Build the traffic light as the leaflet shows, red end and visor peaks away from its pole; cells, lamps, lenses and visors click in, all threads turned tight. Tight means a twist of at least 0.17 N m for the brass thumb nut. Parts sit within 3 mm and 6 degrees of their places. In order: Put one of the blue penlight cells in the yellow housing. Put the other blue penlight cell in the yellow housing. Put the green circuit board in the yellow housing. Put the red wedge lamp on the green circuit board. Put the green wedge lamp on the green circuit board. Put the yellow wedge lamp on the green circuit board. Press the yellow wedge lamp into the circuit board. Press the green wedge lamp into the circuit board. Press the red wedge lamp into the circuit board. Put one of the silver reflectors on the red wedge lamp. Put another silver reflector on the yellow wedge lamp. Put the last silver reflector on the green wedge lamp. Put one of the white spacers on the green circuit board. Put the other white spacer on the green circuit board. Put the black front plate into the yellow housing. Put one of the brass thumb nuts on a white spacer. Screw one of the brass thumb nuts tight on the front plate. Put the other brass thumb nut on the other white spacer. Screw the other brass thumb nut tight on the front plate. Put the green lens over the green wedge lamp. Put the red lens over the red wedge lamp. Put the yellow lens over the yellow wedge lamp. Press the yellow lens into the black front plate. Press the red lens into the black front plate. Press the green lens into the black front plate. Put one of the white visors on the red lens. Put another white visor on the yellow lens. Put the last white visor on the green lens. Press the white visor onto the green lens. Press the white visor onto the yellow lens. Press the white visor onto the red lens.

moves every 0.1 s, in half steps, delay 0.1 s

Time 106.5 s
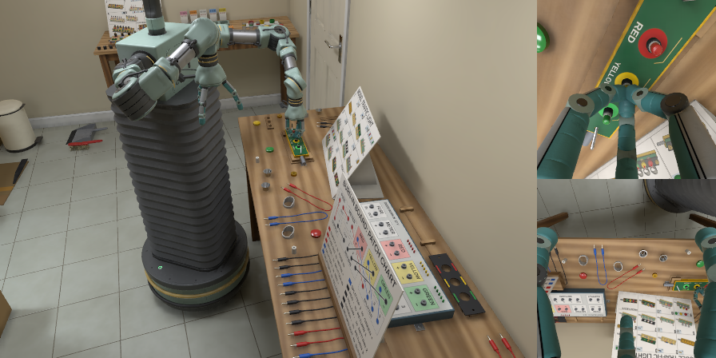C536 R454655561500600500537500593142t500418647i571541647m429541647e409623516 L524740663501600499538500593000t500507646i506496646m493497647e508653726

L500490497
L502474481
L504466455
L507468429t500492497
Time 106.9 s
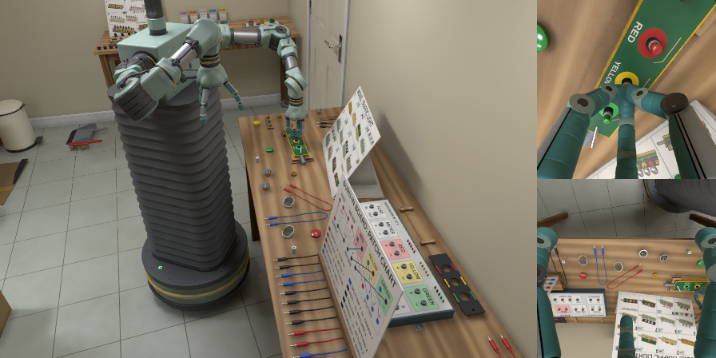C536 R455655561499600500537500593142t500418647i571541647m429541647e409623516 L524739662500600500538500593000t500507647i506497647m493496647e508652725

L505484425
L502508441t500491496m510506494
L501526463t500490495i488508492m511506493
L499536484t500489495i487509492m512507493
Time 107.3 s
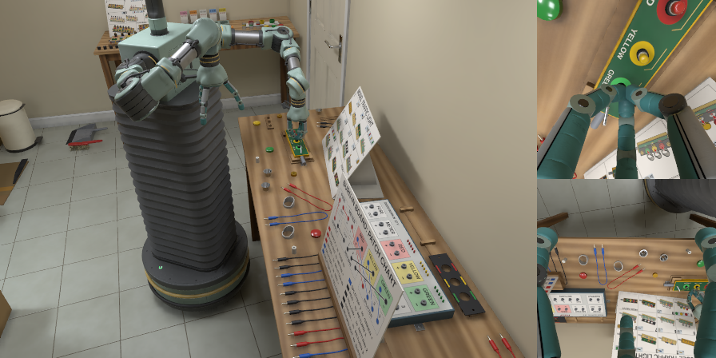C536 R454655561500600500537500593142t500418647i571541647m429541647e408622515 L526736652500600500538500593000t500506647i505496648m493496647e510652716

L501538496t500489494i486509491m513508492
L499544502t500488493i485509490m513507492
L496546505t500493497i492505496m505503498
L495546506t500492496i489506494m506503498
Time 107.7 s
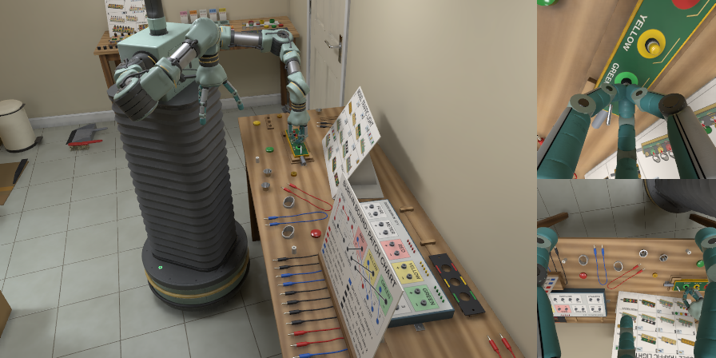C536 R454655561500600500537500593142t500418647i571541647m429541647e409622515 L526739649501600499538501593000t500507648i506497648m495498644e510654714

hold
hold
L495532509e499512492
L495514509
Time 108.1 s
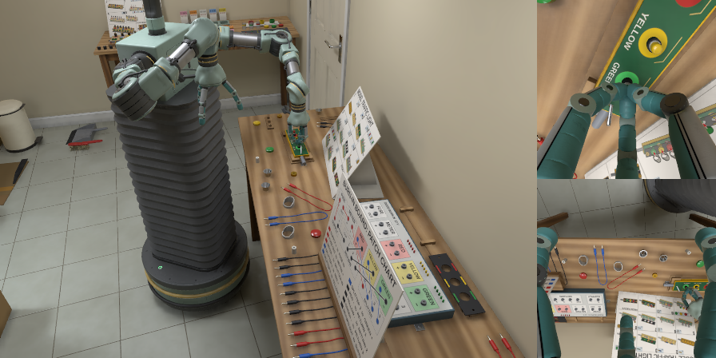C536 R453655561500600500537500593142t500418647i571541647m429541647e409623516 L526740649502600499538501593000t500508648i507498647m496499643e510655713

L495496516
L494478528
L491470548
L487470573t500491496i490506494
